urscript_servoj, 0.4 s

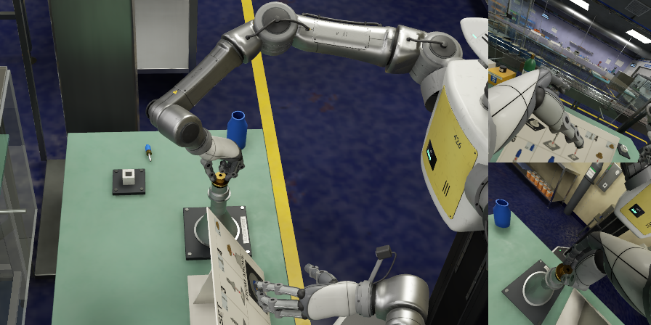R joints 92 37 -104 61 -54 102 23, 602 -153 229, 0 0 -100, -98 -20 0, 18, tips 16 33 135, 25 67 135, 7 66 135, -11 46 60. L joints 7 47 23 131 -119 63 -108, 536 278 394, 46 -77 -44, -88 -46 -12, 104, tips 9 10 133, 25 -112 135, 6 -113 135, -11 -113 131. Torso joints 788. Base. Camera 817 1113 1595, -15 -68 -72, -99 14 7
servoj([1.5982, 0.6532, -1.8085, 1.0644, -0.9377, 1.7878, 0.4040]) # right
rq_move(212) # right
set_thumb([0.016, 0.033, 0.135]) # right
set_index([0.025, 0.067, 0.135]) # right
set_middle([0.007, 0.066, 0.135]) # right
set_ring([-0.011, 0.046, 0.060]) # right
servoj([0.1174, 0.8268, 0.3973, 2.2784, -2.0689, 1.1029, -1.8784]) # left
rq_move(0) # left
set_thumb([0.009, 0.010, 0.133]) # left
set_index([0.025, -0.112, 0.135]) # left
set_middle([0.006, -0.113, 0.135]) # left
set_ring([-0.011, -0.113, 0.131]) # left
set_torso([0.788])
set_base([0.000, 0.000, 0.0000])

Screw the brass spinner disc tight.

servoj([1.5656, 0.6957, -1.7832, 1.0644, -0.8473, 1.7317, 0.6065]) # right
rq_move(250) # right
set_thumb([0.015, 0.060, 0.124]) # right
set_index([0.023, 0.054, 0.130]) # right
set_middle([0.006, 0.053, 0.129]) # right
set_ring([-0.011, 0.045, 0.061]) # right
servoj([0.1164, 0.8267, 0.3980, 2.2789, -2.0684, 1.1025, -1.8787]) # left
set_base([0.000, 0.000, 0.0006])
